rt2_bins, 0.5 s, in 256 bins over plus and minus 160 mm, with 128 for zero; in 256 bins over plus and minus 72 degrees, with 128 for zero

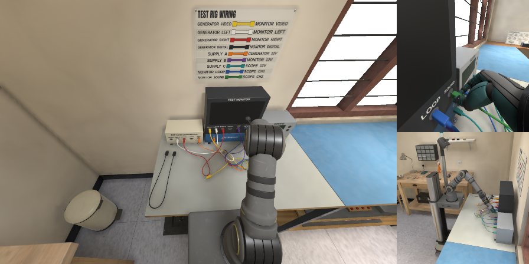R 602 -233 134, 67 5 -74, 8 -100 0, 0, tips 15 32 104, 13 49 105, 6 38 53. Base. Head -3 45. Camera 20 154 718, 71 -4 -71, -5 -100 0

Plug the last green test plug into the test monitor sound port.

0 132 129 128 128 128 128 255 128 128 128 128 128 128 128 128 128 128 128 128 128 128
